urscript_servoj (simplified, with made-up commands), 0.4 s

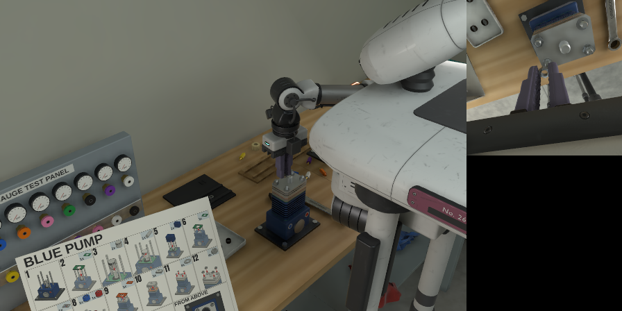R joints 83 101 -61 140 -60 98 -110, 505 -44 1042, 0 0 -100, -13 -99 0, 12. Torso joints 626. Base. Camera -176 713 1751, 64 -55 -54, -67 -74 -3
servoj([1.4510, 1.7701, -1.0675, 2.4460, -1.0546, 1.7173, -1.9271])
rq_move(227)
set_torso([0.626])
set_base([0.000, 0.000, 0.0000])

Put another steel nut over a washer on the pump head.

servoj([1.4636, 1.7175, -1.0876, 2.4913, -1.0888, 1.7297, -2.0527])
rq_move(234)
